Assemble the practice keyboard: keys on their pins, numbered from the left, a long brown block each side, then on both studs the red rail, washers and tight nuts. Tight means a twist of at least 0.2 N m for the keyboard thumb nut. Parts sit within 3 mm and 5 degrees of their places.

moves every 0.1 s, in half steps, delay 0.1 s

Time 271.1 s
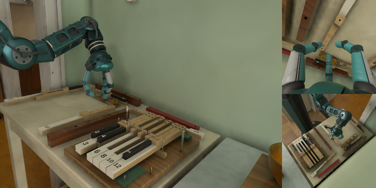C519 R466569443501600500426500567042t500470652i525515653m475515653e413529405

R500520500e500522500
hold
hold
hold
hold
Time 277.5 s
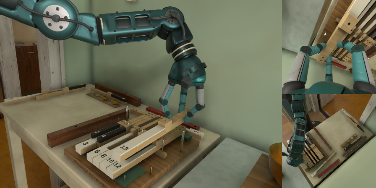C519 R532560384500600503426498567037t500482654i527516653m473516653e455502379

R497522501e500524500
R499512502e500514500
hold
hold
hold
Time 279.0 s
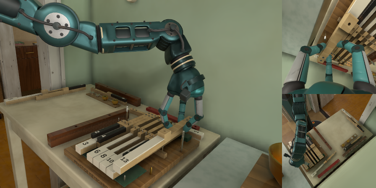C519 R533567384501600503426499567037t500482654i527516653m473516653e455506379

R500508500
R500508500
R500508500
R500510500
R499512502
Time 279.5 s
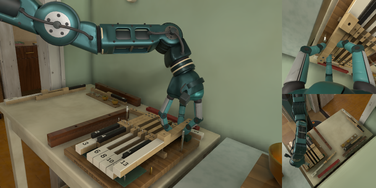C519 R533570384501600503426499567037t500482654i527516653m473516653e455505379

R500510500
R500508500
hold
hold
hold
Rt500495498i506504500m494504500
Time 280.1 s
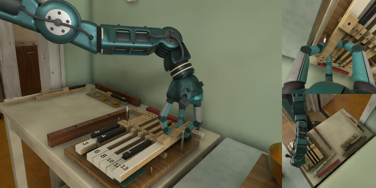C519 R533571384501600503426499567037t500482654i527516653m473516653e455504379

hold
hold
Rt500492500i505503500m496503500
Rt500496501i502501500m498501500
Rt500499501i501500500
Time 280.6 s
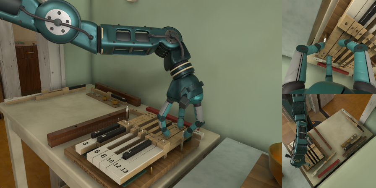C519 R533571384501600503426499567052t500475652i534520653m466519653e455504379

R500502500t500502501i499499500m501500500
Rt500503500
hold
hold
R499472502502502501500t500502500i497498500m503498500
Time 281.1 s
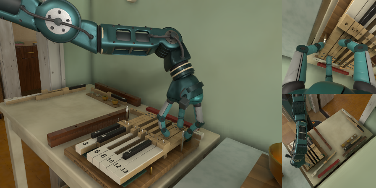C519 R533572384501600503426499567050t500476653i534519653m467519653e455503379

R499450502504508500500i493496500m507496500
R497454501513528501500t500501500i489494500m511494500
R495470504524552502500i489494500m511494500
R495478509530568500500t500502499i498499499m502499499
R493482512530574500500t500506498i494496497m506496497
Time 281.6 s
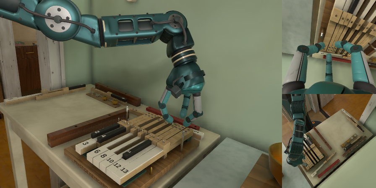C519 R532561386505598518454486587033t500478652i523513653m477513653e456502377

R493484517528576504500t500499500i497498500m503498500
R493486521525578505500t500503499i493496498m507496498
R491488525522580505500t500507497i488493496m511493496
R489492528519580506500t500498501i500500501m500500501
R487494532517580507500
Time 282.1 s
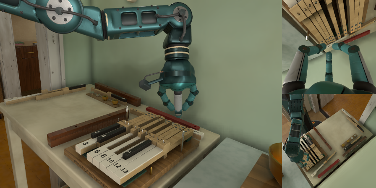C519 R531558393522593531524465590015t500485650i514508649m486508649e458497377

R486496533517582507500
R487498536513582505500
R487498536510582506500
R485500540510582508500
R485500540508582507500
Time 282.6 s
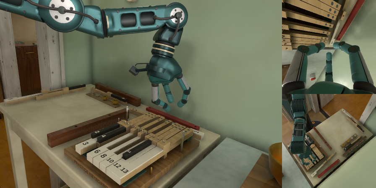C519 R527558402537591518581459543027t500478653i519511652m481511652e457497382

R484500541507582504500
R484500541507582504500
R482502540507582504500
R482500540507582504500
R482502540510584503500
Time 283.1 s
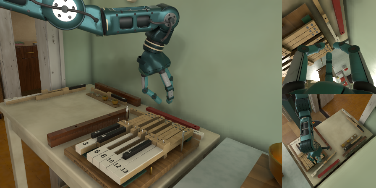C519 R523558412538592496590462478028t500478653i519511653m481511652e455497388

R484502537511584501500
R485506535511582501500
R485506535512582502500
R483508534516582504500
R485510531517580503500
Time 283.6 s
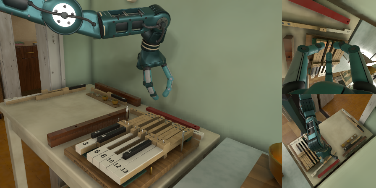C519 R518559423523595479541471414028t500478653i519511653m481511652e451502393

R488514530519580503500
R488518530520580504500
R490524526522578505500
R490530522524574506500
R492532518522568505500
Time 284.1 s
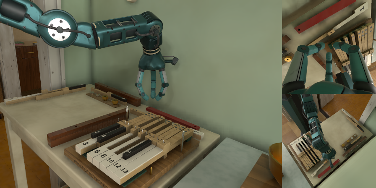C519 R514565431504599487471489405028t500478653i519511653m481511652e447511393

R495534513520558504500
R496538507517544503500
R497538501512528500500
R499524502505514498500
hold
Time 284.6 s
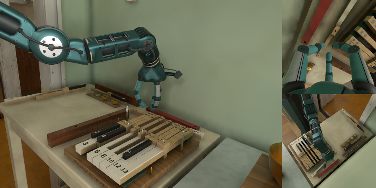C519 R513574433500600500439500421028t500478653i519511653m481511652e443519391

hold
hold
hold
R500516500
R500534500
R500542500
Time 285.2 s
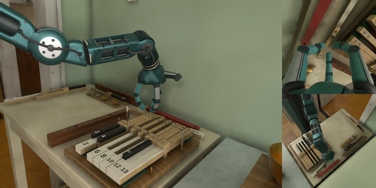C519 R513578433500600500439500421028t500478653i519511653m481511652e443519391

R500540500
R502528501
R503514504
R501504503
hold
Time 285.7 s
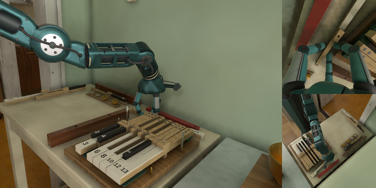C519 R514584434500600500439500421028t500478653i519511653m481511652e444517392

R500500500
hold
hold
Rt500505501
hold
Rt500506501
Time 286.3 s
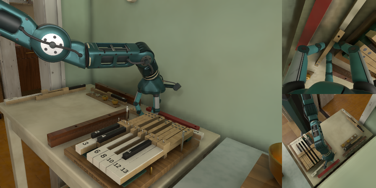C519 R514584434500600500439500421026t500480653i519511653m481511653e444517392

Rt500508499
Rt500508499
Rt500509498
Rt500510498i499500500m501500500
Rt500511496
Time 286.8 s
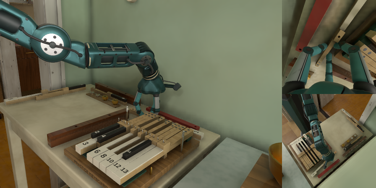C519 R514584434500600500439500420023t500486654i520512653m480512653e444517392

Rt500513494
Rt500517491i498499499m502499499
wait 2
R498498499
R500488500e500486500
R500474500e502470501
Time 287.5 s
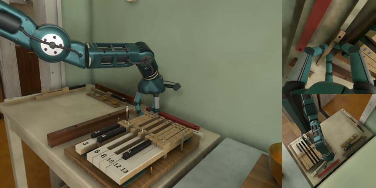C519 R514584433500600500439500420023t500488654i521512653m479512653e444517392

R500460500e502458501
R498452499e500456500
R500444500e500456500
R500446500e500458500
R500450500e500458500
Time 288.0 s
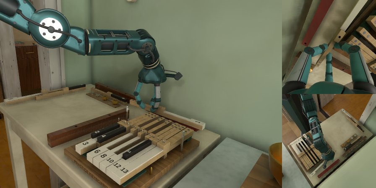C519 R514571434500600500439500420023t500488654i521512653m479512653e444505392

R500456500e500456500
R500456500e500456500
R500456500e500456500
R500458500e502456501
R498460499e500458500
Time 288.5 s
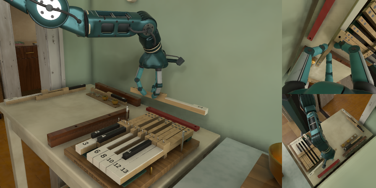C519 R514559434500600500439500421023t500488654i521512653m479512653e444493392

R500458500e500458500
R500456500e500458500
R500458500e502456501
R498468499e502454501
R500480500e502466501
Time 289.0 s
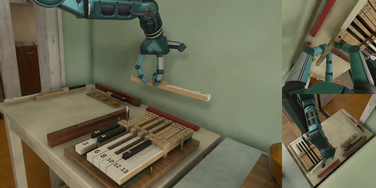C519 R514548434500600500439500421023t500488654i521512653m479512653e444481392

hold
hold
R497486496500488500500
R492474489499474502500
R487480474498460503500
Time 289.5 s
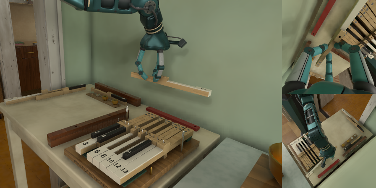C519 R514545433500600500444500417023t500488654i521512653m479512653e444480391

R480494462500448504500
R473510451501438507500
R467518443501434507500
R465524439501434507500
R465526439502432508500
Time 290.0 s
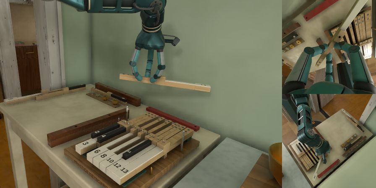C519 R507546421496600498495498400023t500488654i521512653m479512653e446482383

R466524447502432505500
R471520454501434503500
R475520463498434499500
R482514474498434495500
R486512483500432491500
